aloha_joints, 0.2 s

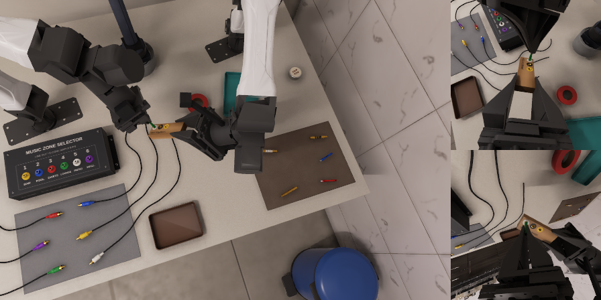R joints 57 -17 122 43 104 51, 234 -52 123, 49 29 -82, -10 95 28, 4. L joints 28 25 89 72 43 68, 292 2 139, -41 -61 -67, -72 68 -18, 33. Camera 559 -65 811, -24 20 -95, 46 89 7
[0.494, 0.433, 1.559, 1.256, 0.746, 1.185, 0.44, 0.991, -0.295, 2.133, 0.746, 1.822, 0.889, 0.05]

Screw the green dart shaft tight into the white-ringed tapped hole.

[0.494, 0.433, 1.559, 1.256, 0.742, 1.185, 0.38, 0.955, -0.357, 2.199, 0.733, 1.801, 1.280, 0.01]
